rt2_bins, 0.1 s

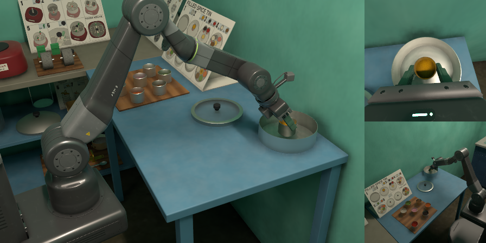R 729 -172 63, 58 -10 -81, -17 -99 0, 56. Base. Camera -105 -955 743, 42 74 -52, 86 -51 -4

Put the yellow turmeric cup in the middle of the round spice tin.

0 128 128 125 128 128 128 147 128 128 128
